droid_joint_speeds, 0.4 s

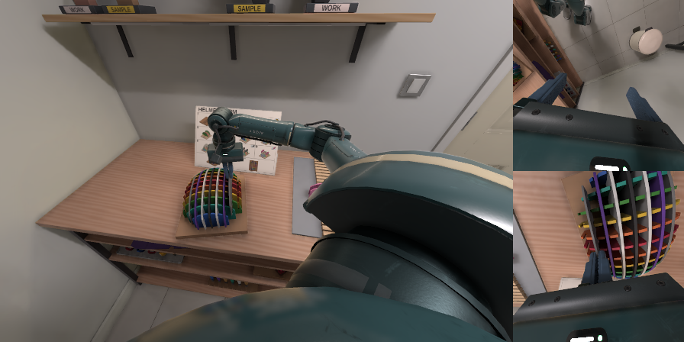R joints 64 53 -63 89 -106 96 -109, 499 -329 159, 0 -2 -100, 64 77 -1, 3. L joints 169 73 -126 120 -51 115 -131, 270 330 458, 1 0 -100, 0 100 0, 110. Torso joints 469. Base. Head -45 41. Camera 89 -60 586, 54 -54 -65, -71 -71 0

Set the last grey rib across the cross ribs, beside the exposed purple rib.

[-0.06, -0.01, -0.03, -0.03, -0.03, -0.08, -0.01, 1.00, 0.00, 0.00, 0.00, 0.00, 0.00, 0.00, 0.00, 0.00, 0.000, 0.000, 0.000, 0.000, 0.00, 0.00]
